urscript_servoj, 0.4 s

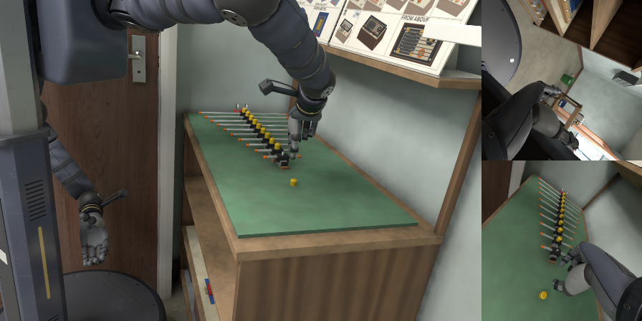R joints 68 111 -98 114 121 -32 -56, 327 -470 884, 1 1 -100, 83 56 1, 16, tips 15 25 125, 15 69 126, 7 43 74, -10 40 66, -21 39 59. L joints -6 4 -58 43 104 -70 12, 0 -103 621, -67 -57 48, 5 61 79, 96, tips 15 12 123, 21 -106 124, 4 -106 125, -13 -107 122, -28 -104 102. Torso joints 694. Base. Camera -488 -865 1217, 77 51 -38, 58 -81 9
servoj([1.1882, 1.9423, -1.7069, 1.9967, 2.1032, -0.5598, -0.9689]) # right
rq_move(211) # right
set_thumb([0.015, 0.025, 0.125]) # right
set_index([0.015, 0.069, 0.126]) # right
set_middle([0.007, 0.043, 0.074]) # right
set_ring([-0.010, 0.040, 0.066]) # right
set_little([-0.021, 0.039, 0.059]) # right
servoj([-0.1066, 0.0669, -1.0074, 0.7544, 1.8209, -1.2139, 0.2087]) # left
rq_move(0) # left
set_thumb([0.015, 0.012, 0.123]) # left
set_index([0.021, -0.106, 0.124]) # left
set_middle([0.004, -0.106, 0.125]) # left
set_ring([-0.013, -0.107, 0.122]) # left
set_little([-0.028, -0.104, 0.102]) # left
set_torso([0.694])
set_base([0.000, 0.000, 0.0000])

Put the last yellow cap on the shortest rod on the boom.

servoj([1.2789, 1.9473, -1.8523, 1.8638, 2.2748, -0.6697, -1.3104]) # right
set_index([0.015, 0.070, 0.126]) # right
set_middle([0.006, 0.043, 0.074]) # right
set_ring([-0.010, 0.040, 0.065]) # right
servoj([-0.1064, 0.0662, -1.0071, 0.7512, 1.8217, -1.2152, 0.2060]) # left
set_base([0.000, 0.000, 0.0001])
